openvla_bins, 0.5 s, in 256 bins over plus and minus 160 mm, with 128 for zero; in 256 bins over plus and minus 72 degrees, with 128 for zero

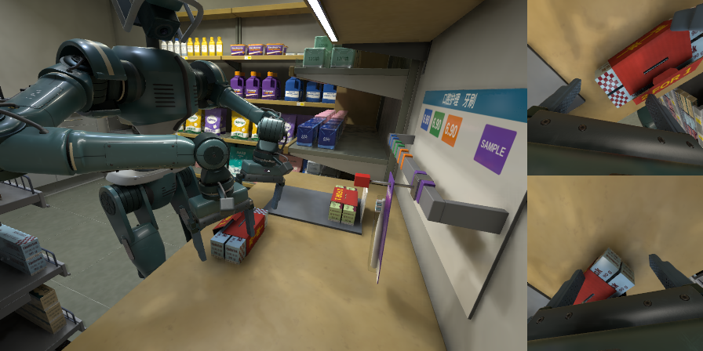R -79 145 520, 9 91 39, -82 30 -49, 108. L -21 81 667, -20 95 25, -89 -6 -45, 108. Base. Camera 372, 4 -94 -34

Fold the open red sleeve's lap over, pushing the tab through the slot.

128 128 128 128 128 128 249 136 132 127 129 127 130 250 128 128 128
